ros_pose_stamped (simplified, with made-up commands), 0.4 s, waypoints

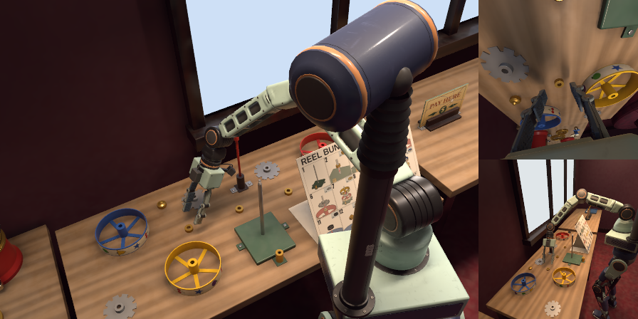R 415 487 66, -23 42 -88, -87 -49 0, 58. Base. Camera -551 376 1166, 73 -4 -68, -13 -99 -7
pose: {position: {x: 0.4154, y: 0.4866, z: 0.0655}, orientation: {x: -0.835, y: 0.491, z: 0.213, w: 0.126}}
gripper: {position: 0.0578}
base: {forward: 0.0000, left: 0.0000, turn_left: 0.000}

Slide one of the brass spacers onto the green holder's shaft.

pose: {position: {x: 0.4052, y: 0.4989, z: 0.0414}, orientation: {x: -0.836, y: 0.489, z: 0.213, w: 0.126}}
base: {forward: 0.0000, left: -0.0001, turn_left: 0.000}
